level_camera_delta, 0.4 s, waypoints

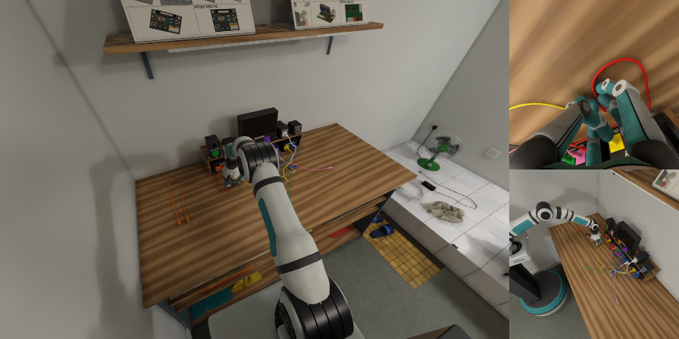R -122 816 767, -5 99 12, -39 -13 91, 21, tips 0 28 99, 18 -6 147, 10 10 147, -9 10 147, -18 -6 147. Base. Camera 835, 0 68 73, 100 0 0

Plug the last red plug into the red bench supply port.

R500500500500500500510t500500501i503499499m503508500r496507500l497499500 B500500500
